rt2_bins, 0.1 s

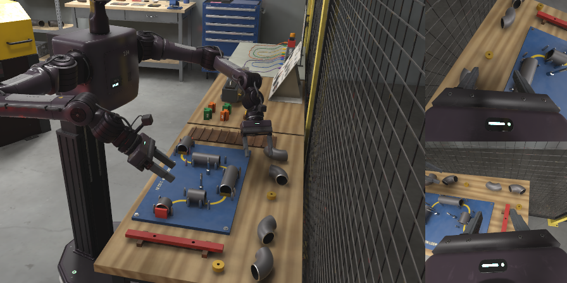R 556 -333 238, 66 38 -64, 50 -87 0, 63. L 666 94 119, 39 -54 -74, -81 -58 1, 78. Base. Camera 1081 -1144 818, -39 80 -45, 89 45 2

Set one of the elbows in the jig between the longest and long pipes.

0 128 128 128 128 128 128 109 140 140 127 130 130 142 74 128 128 128
